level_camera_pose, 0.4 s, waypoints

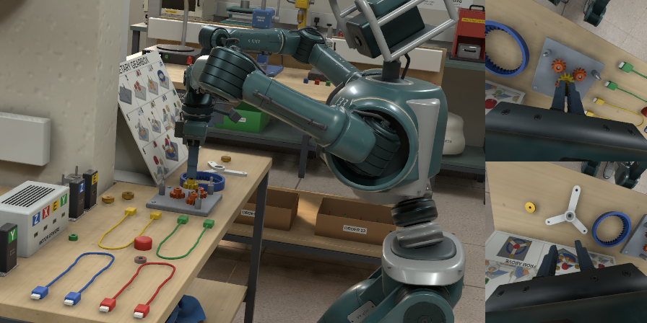R -51 441 2019, -1 100 0, 28 0 -96, 34. L -67 498 1733, -1 100 0, -1 0 -100, 6. Base. Camera 574, 2 26 97, 100 -9 0
R487610755499600500528500404034 L483625683499600500499500400006 B500500500

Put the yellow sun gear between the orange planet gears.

L483626683499600500499500400000
